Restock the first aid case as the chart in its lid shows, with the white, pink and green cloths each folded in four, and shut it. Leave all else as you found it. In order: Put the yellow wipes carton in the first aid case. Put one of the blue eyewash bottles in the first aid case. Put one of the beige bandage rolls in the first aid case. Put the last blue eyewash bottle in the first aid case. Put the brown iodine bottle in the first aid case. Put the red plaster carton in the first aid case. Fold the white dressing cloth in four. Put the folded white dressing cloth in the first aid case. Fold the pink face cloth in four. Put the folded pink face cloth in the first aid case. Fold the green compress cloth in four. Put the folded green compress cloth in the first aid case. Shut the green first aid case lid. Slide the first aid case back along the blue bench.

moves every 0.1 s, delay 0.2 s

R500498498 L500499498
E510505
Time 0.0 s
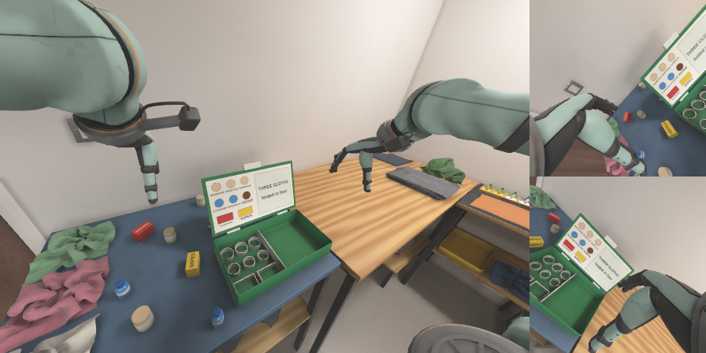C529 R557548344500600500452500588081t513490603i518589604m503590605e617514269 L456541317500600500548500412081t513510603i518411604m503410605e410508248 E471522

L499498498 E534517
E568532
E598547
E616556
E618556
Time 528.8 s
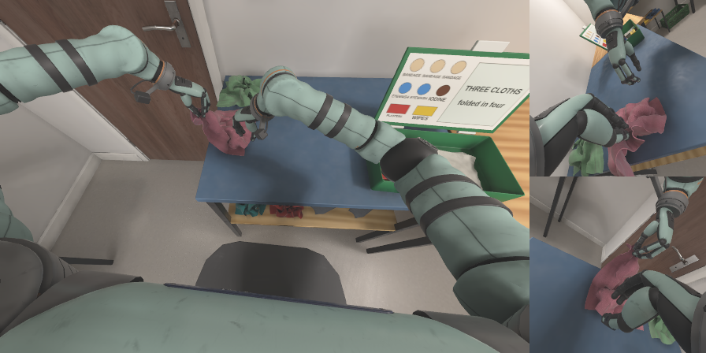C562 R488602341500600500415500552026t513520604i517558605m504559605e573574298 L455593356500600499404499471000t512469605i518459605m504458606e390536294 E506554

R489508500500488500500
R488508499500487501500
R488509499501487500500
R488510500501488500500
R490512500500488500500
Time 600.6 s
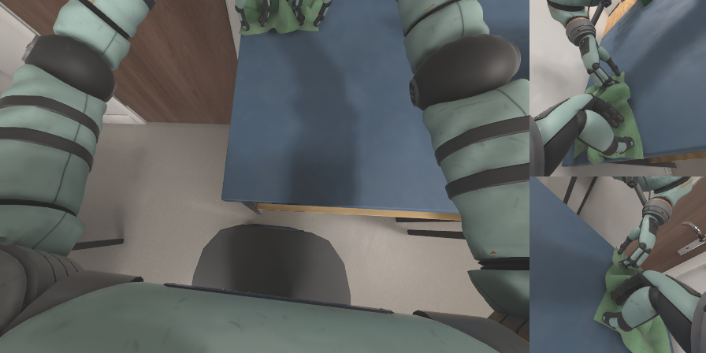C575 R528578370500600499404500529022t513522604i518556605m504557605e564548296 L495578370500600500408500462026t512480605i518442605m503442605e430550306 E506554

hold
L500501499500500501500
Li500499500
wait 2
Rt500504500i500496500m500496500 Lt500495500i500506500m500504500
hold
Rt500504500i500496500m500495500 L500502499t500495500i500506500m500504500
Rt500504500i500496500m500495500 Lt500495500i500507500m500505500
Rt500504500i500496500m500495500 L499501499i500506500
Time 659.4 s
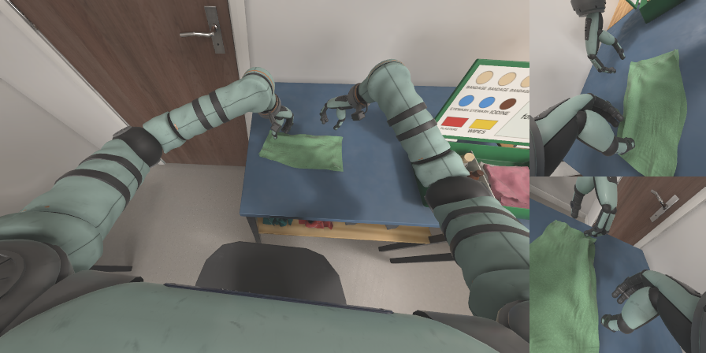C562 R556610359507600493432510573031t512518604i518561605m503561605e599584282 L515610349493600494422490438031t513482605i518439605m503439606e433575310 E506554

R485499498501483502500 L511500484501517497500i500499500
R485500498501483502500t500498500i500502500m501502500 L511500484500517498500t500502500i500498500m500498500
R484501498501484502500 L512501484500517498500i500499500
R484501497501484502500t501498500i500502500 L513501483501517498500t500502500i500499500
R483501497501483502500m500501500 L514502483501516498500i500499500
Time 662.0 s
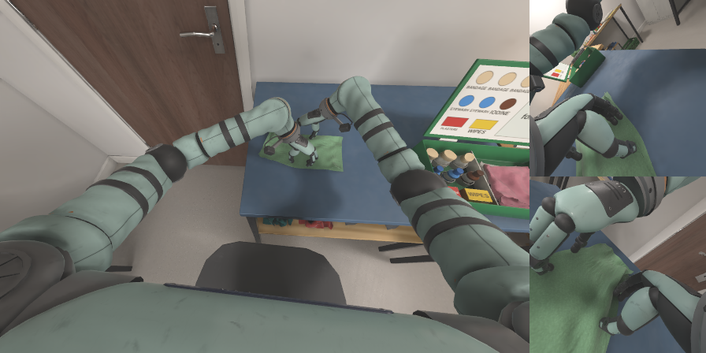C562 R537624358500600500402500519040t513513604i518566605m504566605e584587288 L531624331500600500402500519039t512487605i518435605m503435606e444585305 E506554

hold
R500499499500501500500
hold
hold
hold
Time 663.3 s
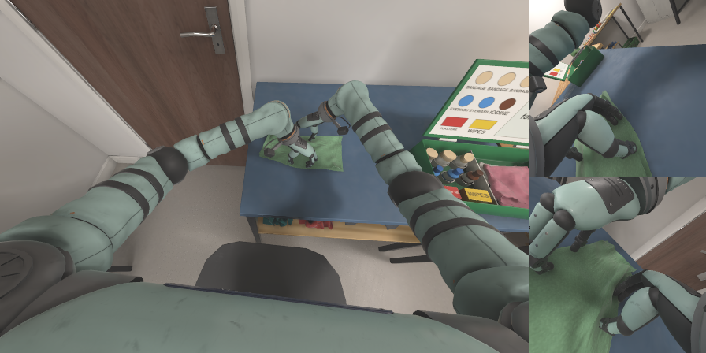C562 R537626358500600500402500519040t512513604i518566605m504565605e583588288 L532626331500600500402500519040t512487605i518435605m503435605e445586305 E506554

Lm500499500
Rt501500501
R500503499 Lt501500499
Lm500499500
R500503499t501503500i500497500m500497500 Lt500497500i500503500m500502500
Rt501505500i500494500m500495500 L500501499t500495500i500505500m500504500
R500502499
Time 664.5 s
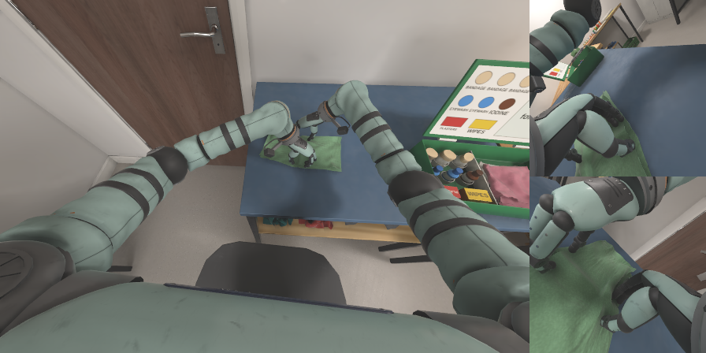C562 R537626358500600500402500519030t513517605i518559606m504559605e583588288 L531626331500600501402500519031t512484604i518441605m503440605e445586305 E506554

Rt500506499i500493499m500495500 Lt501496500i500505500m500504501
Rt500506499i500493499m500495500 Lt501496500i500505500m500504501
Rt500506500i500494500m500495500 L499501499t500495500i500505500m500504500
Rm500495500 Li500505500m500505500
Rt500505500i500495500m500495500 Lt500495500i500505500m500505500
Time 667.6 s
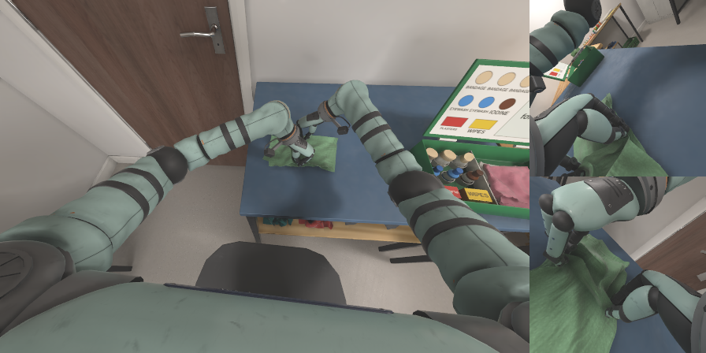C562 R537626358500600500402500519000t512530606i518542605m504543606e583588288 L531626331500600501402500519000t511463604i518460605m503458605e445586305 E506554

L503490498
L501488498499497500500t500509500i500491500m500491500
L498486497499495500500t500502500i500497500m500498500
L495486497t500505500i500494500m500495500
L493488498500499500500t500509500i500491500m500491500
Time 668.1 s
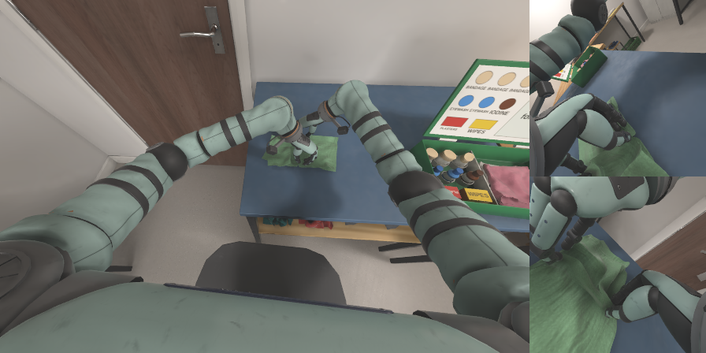C562 R537626358500600500402500519000t512530606i518542605m504543606e583588288 L533621330500600500401500516012t513473605i518449605m504448605e445584306 E506554

L491491499t500515500i500485500m500485500
L491494499t500513500i500487500m500487500
L492496499
L493498500
L496499500
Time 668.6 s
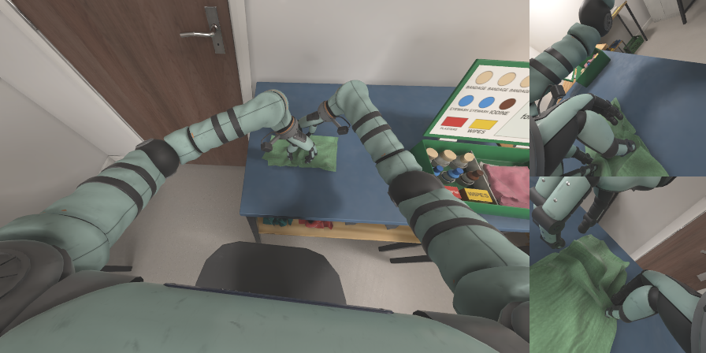C562 R537626358500600500402500519000t512530606i518542605m504543606e583588288 L529617330500600500401500514040t512486605i518434605m504434605e441582307 E506554

hold
hold
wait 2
L503499502500499500500t500497500i499501500
L507500505500497500500t501491499i499505500m500502500
L509502506500496500500t500495500m500505500
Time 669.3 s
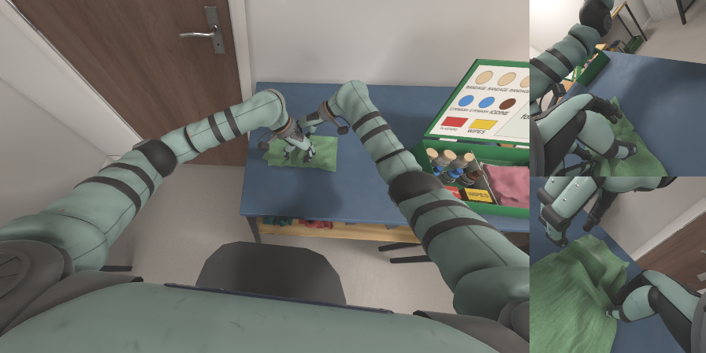C562 R537626358500600500402500519000t512530606i518542605m504543606e583588288 L527617330500600499401500514044t512489605i518432605m504432605e439582307 E506554

L509505506500496500500t500496500i500505500
L506509505501496499500i500503500m500505500
L503512503t500497500i500503500m500501500
L501512501t501487497i500508498m500503499
L500510500t500498500i500502500m500501500
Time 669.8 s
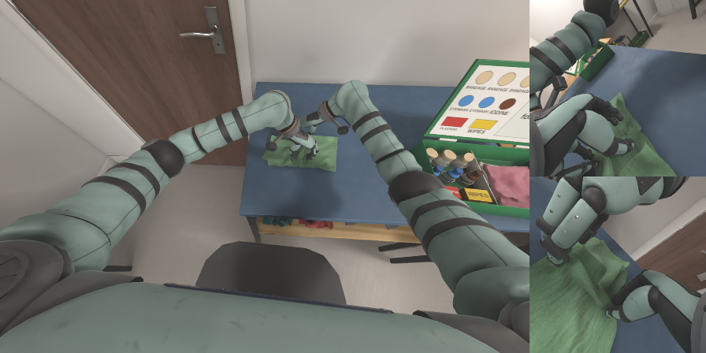C562 R537626358500600500402500519000t512530606i518542605m504543606e583588288 L531619333500600499400500507032t513483604i517438605m504437605e443583307 E506554

L499508499t500503500i500499500
L499505499
hold
hold
L500499499
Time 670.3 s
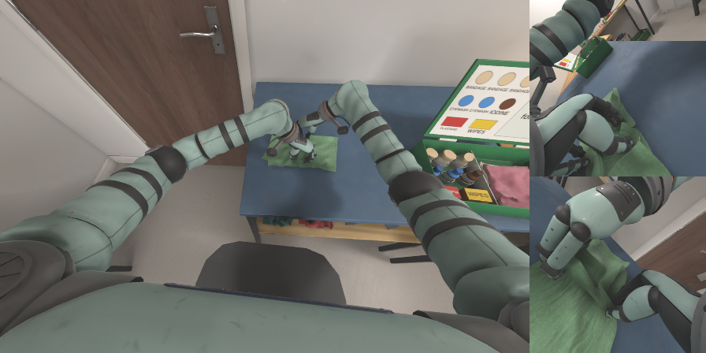C562 R537626358500600500402500519000t512530606i518542605m504543606e583588288 L532625334500600500400500507028t513480604i517440605m504439605e444586305 E506554

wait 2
L500500500
hold
L499500499
L499500499
L500501499
hold
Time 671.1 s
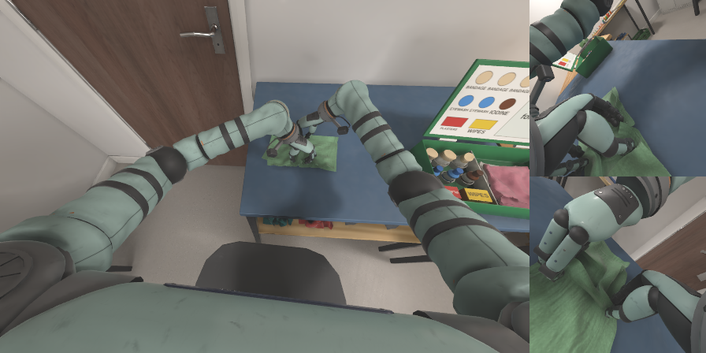C562 R537626358500600500402500519000t512530606i518542605m504543606e583588288 L532626334500600500400500507030t513482604i517440605m504439605e444586305 E506554

Lt500499500
L499501500t500494500i500503500m500501500
Lt501489498i500506499m500503499
Lt501488498i500507499m500504499
Lt501492498
Lt500499500i500501500m500502500
Lt500502501
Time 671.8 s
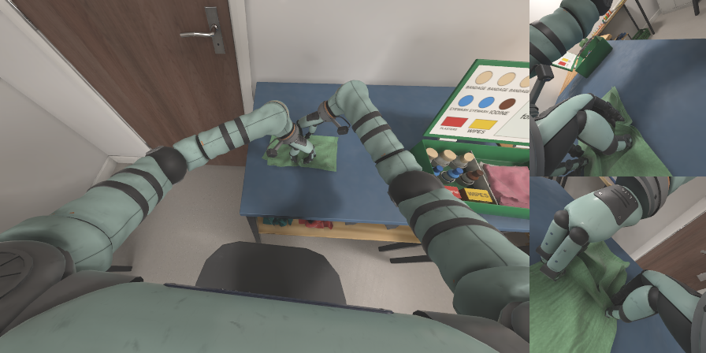C562 R537626358500600500402500519000t512530606i518542605m504543606e583588288 L532626334500600500400500507019t513474603i517445604m504441604e444586305 E506554

Lt499503501
Lt500494499i500504500m500503500
L499501499t501484494i500511497m500507498
Lt502477490i500515494m500509497
Li499513495m500509498
L500501500
Lt502484493i499513496
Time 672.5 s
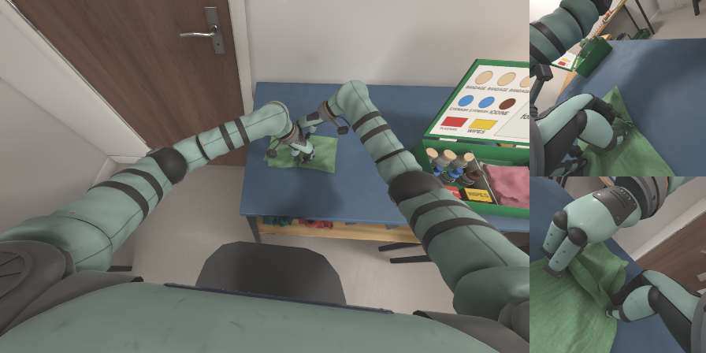C562 R537626358500600500402500519000t512530606i518542605m504543606e583588288 L532626334501600500400501507002t513464601i518452603m504448603e444586305 E506554

Lt503483492i500514495m500505498
Lt503482492i500515494m500506498
Lt503481491m500507498
Li500516494
hold
Lt504480490i502517493m501506497
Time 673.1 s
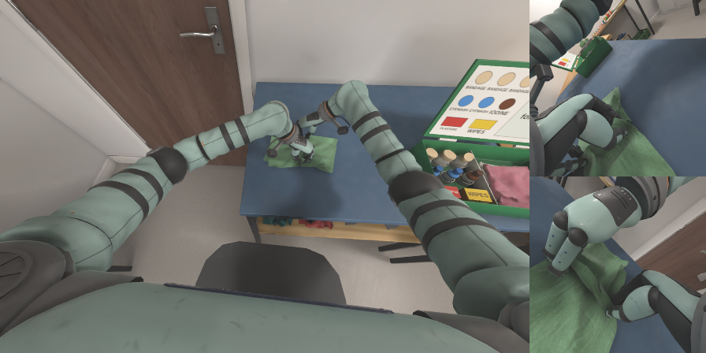C562 R537626358500600500402500519000t512530606i518542605m504543606e583588288 L532626334501600500400501507000t513464601i515451604m503452603e444586305 E506554

Lm501506497
hold
Lt502479490
hold
Lm500506497
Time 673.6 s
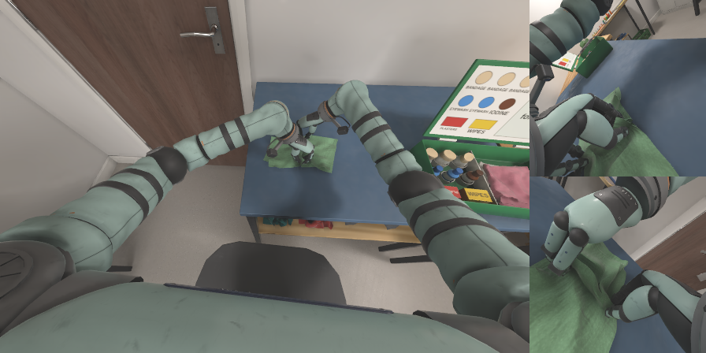C562 R537626358500600500402500519000t512530606i518542605m504543606e583588288 L532626334501600500400501507000t515464602i519452604m504453604e444586305 E506554

R501499499 L499500498t501479489m500507497
R501496499 L499496498i497517492
R500491498 L499491499500501501500
R499485498 L500486499
R499482498 L500483498500501500500t501478489i494515493
R500482498 L499482498500501500500t501478489i493514494
R499483498501499500500 L499483499500501500500m500509496
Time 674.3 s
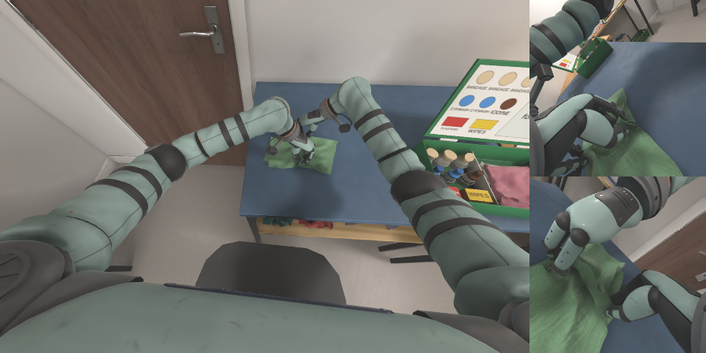C562 R537622357500600500402500519000t512531605i518542605m504543607e584587287 L532623334500600500400500508000t515464602i524454604m504452604e444584306 E506554

R500486498 L500486499500501500500t502477488
R500489499 L500489499500501500500
R499492499 L499491499t504477488m501509496
R499495499
hold
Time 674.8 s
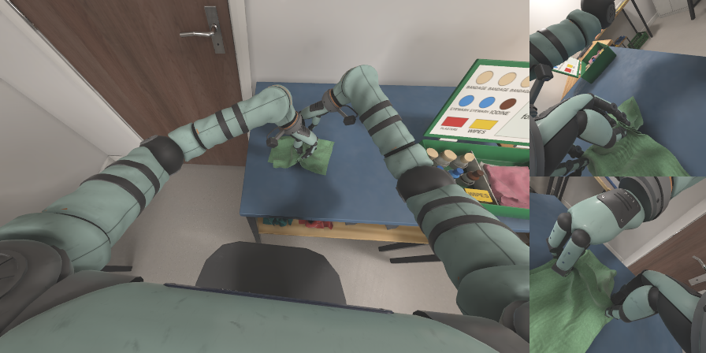C562 R537615357500600501402500519000t512531605i518542605m504543607e586584289 L532615334500600500400500510000t511463602i523458603m503453604e444580308 E506554

hold
L500498498
hold
R500497499 L500497499m500510496
R500493499 L499493499
R500488498 L499487498
R499482498500499499500 L500482498500501500500i494511495
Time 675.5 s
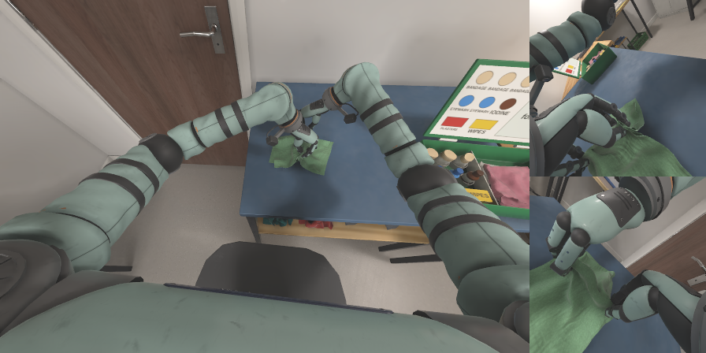C562 R537614357500600500402500519000t512531605i518542605m504543607e586584289 L532614334500600500400500510000t511462602i523458603m503452605e444580308 E506554

R499478498 L501478498
R500476498499499500500 L501475498
R500474498 L501473497t506478489i495512494m502510495
R501473497500499500500 L502473497
R501472496 L503472497i496514493
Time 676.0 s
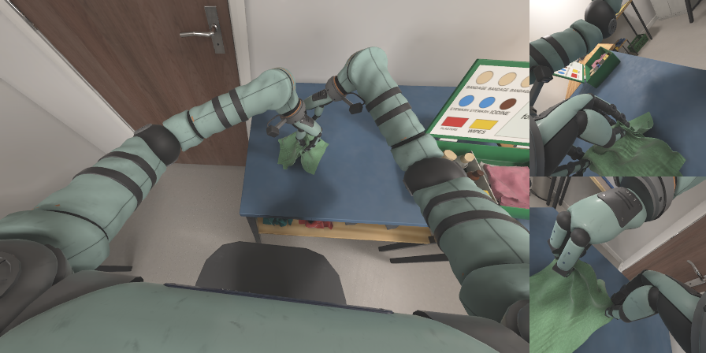C562 R537605357501600500402501517000t512531605i518542605m504543607e588579291 L532604333500600500401500510000t510462602i521458604m502453605e444574311 E506554

R503472496500499500500 L503471496m501512495
R504472496 L504472495i500516492
R505474495 L506475495t508478488
R506476495500499500500 L507477495t508477488
R507480494 L508479494m501512494
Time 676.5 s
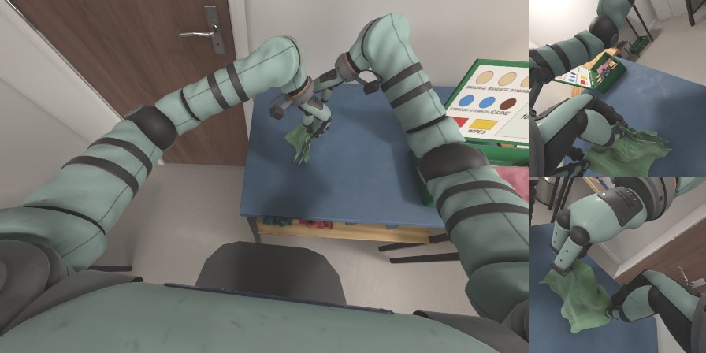C562 R539590355501600500401501516000t512531605i518542605m504543607e591571293 L534590332500600500401500510000t508462602i518457604m503452606e445565314 E506554

R509482494 L509482494
R511483493 L512484494
R514484493 L514484493
R517485493500499500500 L517484492
R519485492e509495496 L519485492
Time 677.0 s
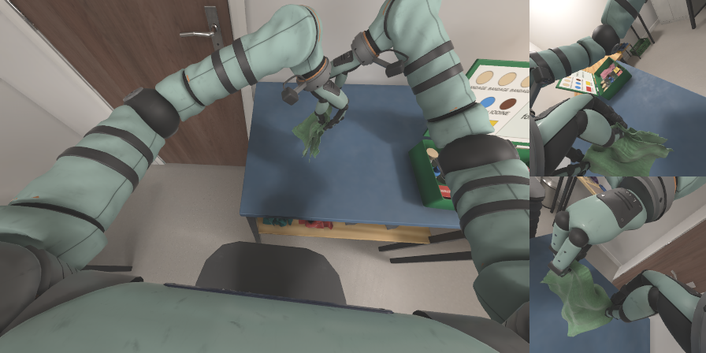C562 R543580353500600500401500515000t512531605i518542605m504543607e596565293 L540579329499600500401499510000t507462602i517457604m504451606e450558316 E506554

R521486492 L521487491
R523488491 L523488491
R525490490 L525489491
R525491491 L526491490
R522493492 L523494491
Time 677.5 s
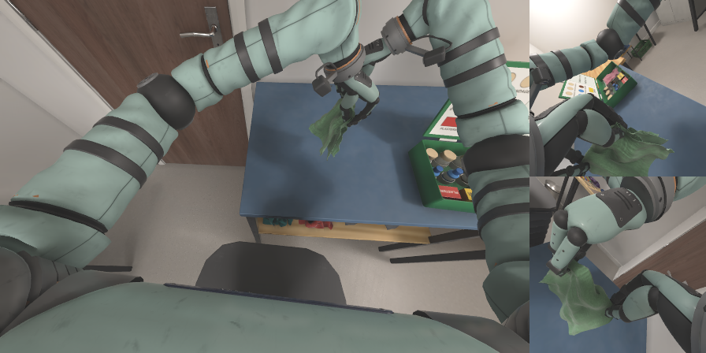C562 R555573349500600500401500514000t512531605i518542605m504543607e604562290 L551572325499600500401499511000t507462602i517457604m504451606e461551316 E506554

R518495493499499500500 L518495493
R513496494 L512496494
R508497496 L508497496
hold
hold
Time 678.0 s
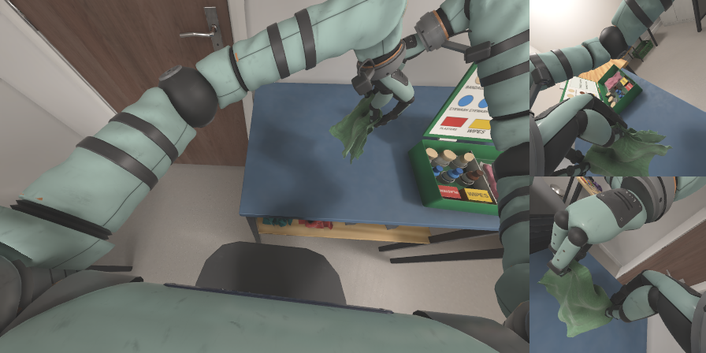C562 R566570345500600499401500513000t512531605i518542605m504543607e610560285 L562570321499600500401499511000t507462602i517457604m504451606e471547313 E506554

hold
hold
hold
hold
hold
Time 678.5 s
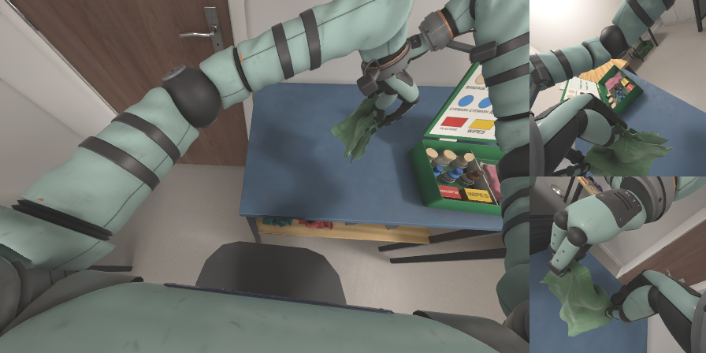C562 R567570345500600499401500513000t512531605i518542605m504543607e611559284 L564570321500600500401500510000t507462602i517457604m504451606e473547312 E506554

hold
hold
hold
hold
hold
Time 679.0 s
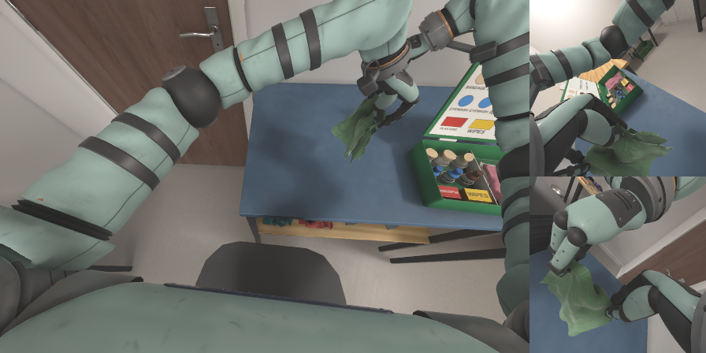C562 R567570345500600499401500513000t512531605i518542605m504543607e611559284 L564570321500600500401500510000t507462602i517457604m504451606e473547312 E506554

hold
hold
hold
R499498500501500500500 L499499497
R499498501 L498499495
R499499502 L498498495500501499500
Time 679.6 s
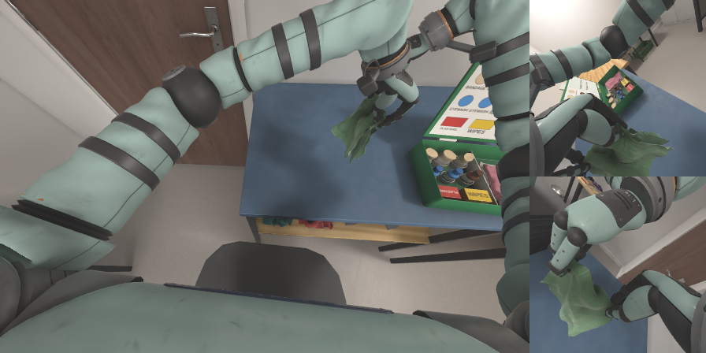C562 R567570345500600499401500513000t512531605i518542605m504543607e611559284 L564570321500600500401500510000t507462602i517457604m504451606e473547312 E506554

R499499502 L498498495
R499498502
R499498501501500500500 L499499496i500515492
hold
L499498497500501500500
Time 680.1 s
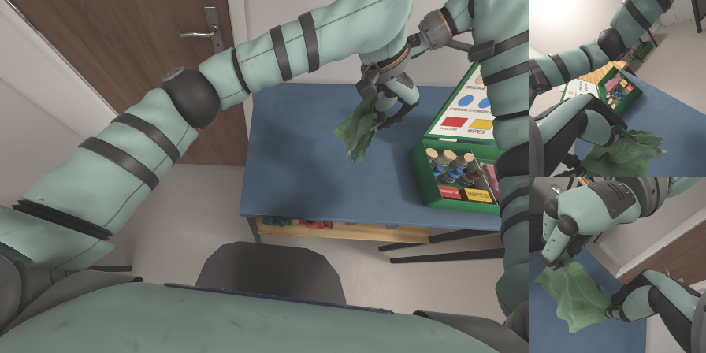C562 R567570346500600500401500513000t512531605i518542605m504543607e610559285 L564570320500600500401500511000t506462602i516458604m504451606e472548313 E506554

hold
hold
hold
hold
hold
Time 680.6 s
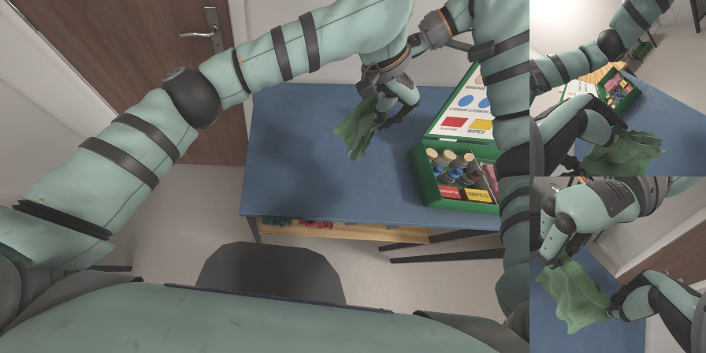C562 R567570346500600500401500514000t513531606i518542605m504543607e610559285 L564570319500600500401500512000t506462602i517458604m505451606e472548313 E506554

hold
hold
hold
hold
hold
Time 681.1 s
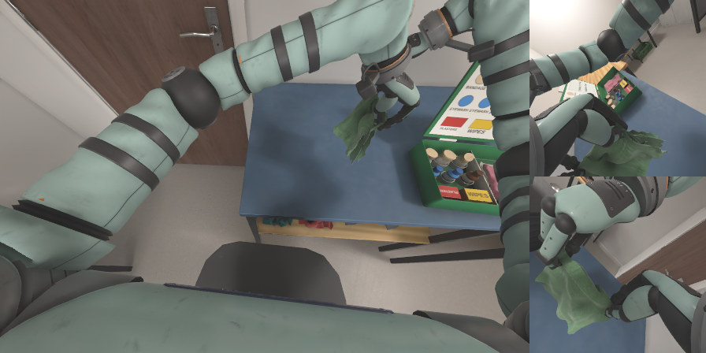C562 R567570346500600500401500514000t513531606i518542605m504543607e610559285 L564570319500600500401500512000t506462602i517458604m505451606e472548313 E506554

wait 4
R499498498 L498498499
R499498497 L499498500
hold
hold
hold
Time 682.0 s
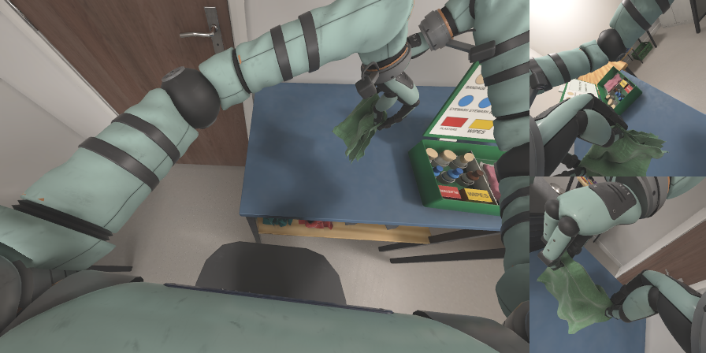C562 R567570346500600501401500514000t512531605i518542605m504543607e611559285 L564570320500600500401500512000t506462602i517458604m505451606e472547313 E506554

hold
hold
R498499498 L498498498
hold
hold
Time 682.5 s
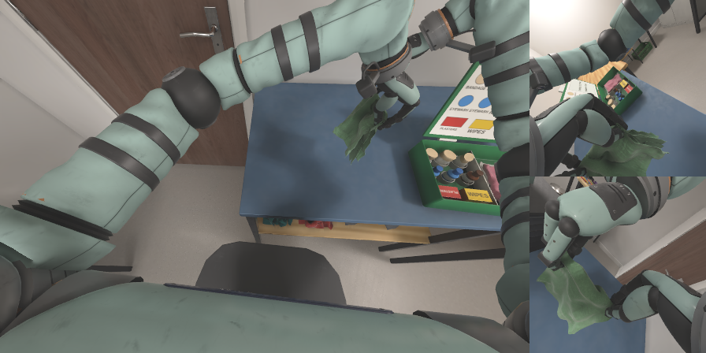C562 R567570346500600501401500513000t512531605i518542605m504543607e611559285 L564570320500600500401500512000t506462602i517458604m505451606e472547312 E506554

hold
hold
hold
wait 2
B499495500
B498485500
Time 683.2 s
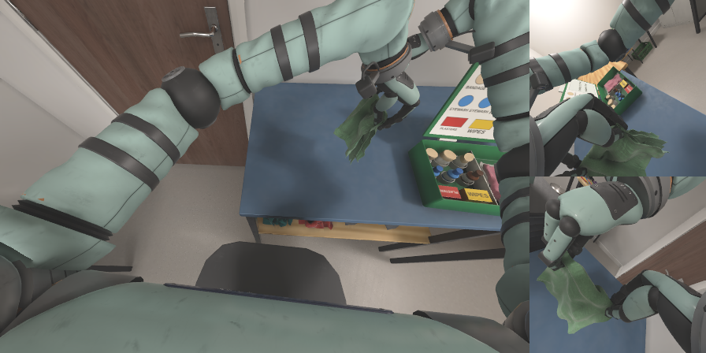C562 R567570346500600501401500513000t512531605i518542605m504543607e611560284 L564570320500600500401500512000t506462602i517458604m505451606e472547313 E506554

B496474501
R505499498 B495464501
B494455500
L503499498 B492447500
B491442501
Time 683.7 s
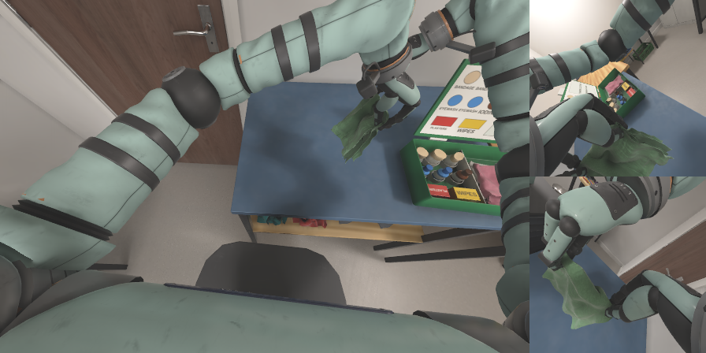C562 R568570346500600500401500513000t512531605i518542605m504543607e613560284 L564570319501600500401501512000t506462602i517458604m505451606e474547312 E506554

B491438501
B491436501
L499499499 B491436501
B491437501
B491441501
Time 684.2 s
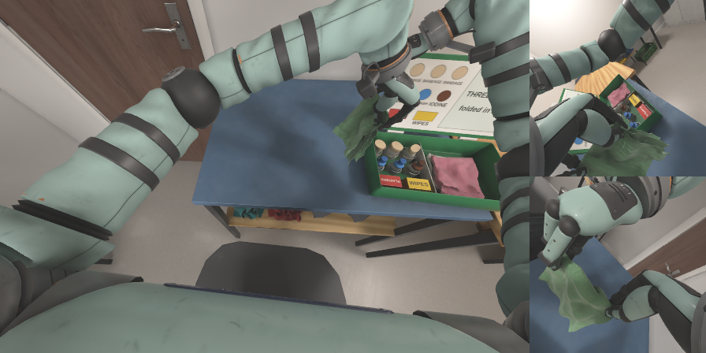C562 R567570346500600501401500513000t512531605i518542605m504543607e611560285 L564570320500600500401500512000t506462602i517458604m505451606e472547313 E506554

B492446501
B493453500
B494462500
B496471500
B498481500
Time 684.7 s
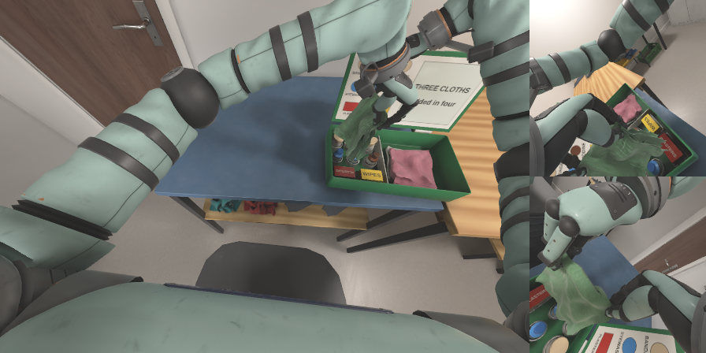C562 R566570346500600501401500513000t512531605i518542605m504543607e609560285 L563570320500600500401500512000t506462602i517458604m505451606e470548313 E506554

B499492500
B499494500
B500486501
B500474501
B500463500
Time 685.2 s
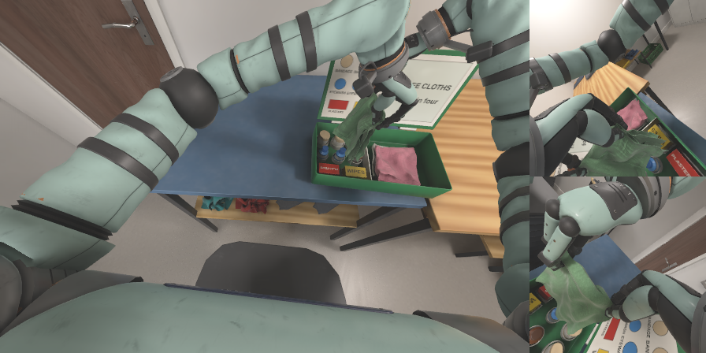C562 R566570346500600500401500513000t512531605i518542605m504543607e610559285 L563570320500600500401500512000t506462602i517458604m505451606e471548313 E506554

B500453500
B500445501
B500440501
B500437501
B500436501
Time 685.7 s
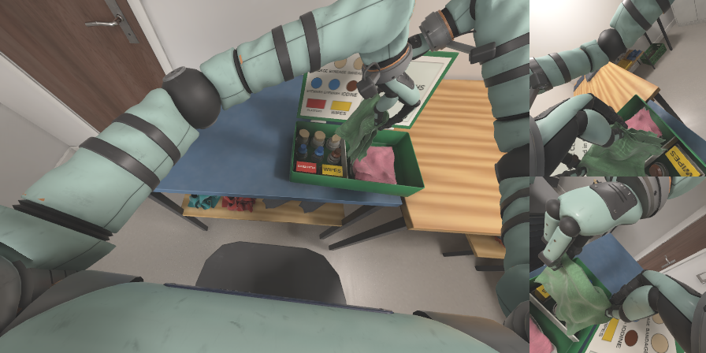C562 R568570346500600501401500514000t512531605i518542605m504543607e611560284 L564570320500600500401500512000t506462602i517458604m505451606e472547313 E506554

B500437501
B500440500
B500445500
B500452500
B500461500
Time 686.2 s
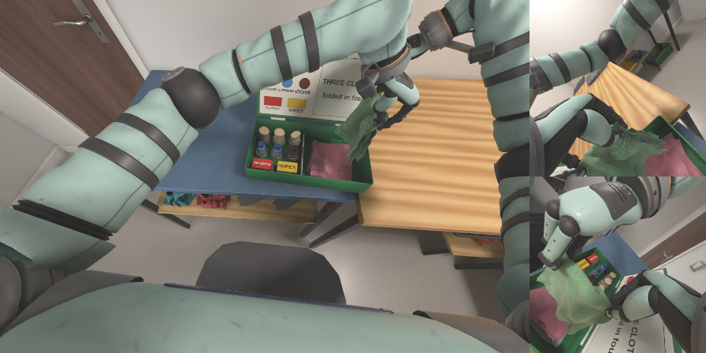C562 R567570346500600501401500513000t512531605i518542605m504543607e610560285 L563570320500600500401500512000t506462602i517458604m505451606e471548313 E506554

B500472501
B500483501
B500493500
hold
hold
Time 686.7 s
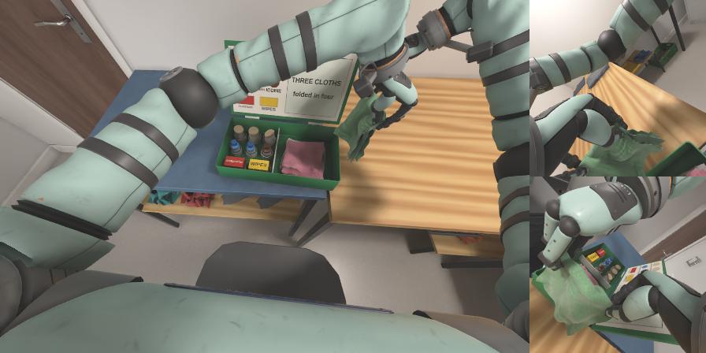C562 R566570346500600501401499513000t512531605i518542605m504543607e609559285 L562570320500600500401500512000t506462602i517458604m505451606e469548313 E506554

hold
hold
hold
hold
hold
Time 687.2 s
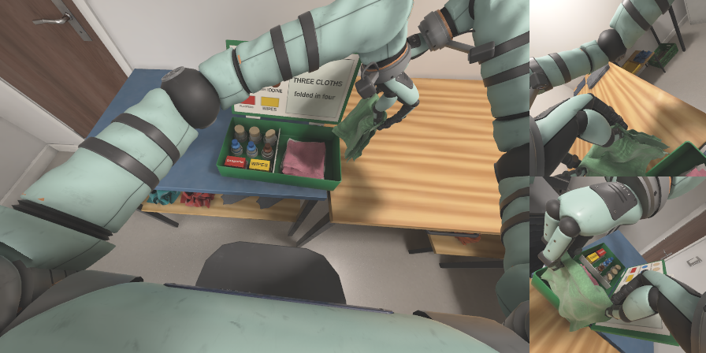C562 R567570346500600501401500513000t512531605i518542605m504543607e611560284 L564570320500600500401500512000t506462602i517458604m505451606e472548313 E506554

hold
hold
hold
hold
hold
